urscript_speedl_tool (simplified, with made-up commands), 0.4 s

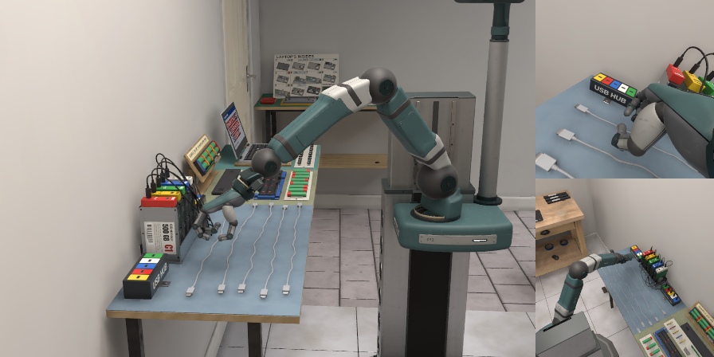R -148 598 1449, -10 92 -38, -99 -6 11, 9, tips 18 30 106, 18 64 108, 7 43 75. Base. Camera 681, -1 29 96, 100 2 0

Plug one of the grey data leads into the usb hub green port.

speedl(in_tool([0.129, 0.103, 0.120, 0.25, -0.32, -0.38]), a=5)
rq_move(231)
set_thumb([0.000, 0.000, 0.000])
set_index([0.000, 0.000, 0.000])
set_middle([0.000, 0.000, 0.000])
set_base([0.000, 0.000, 0.000])
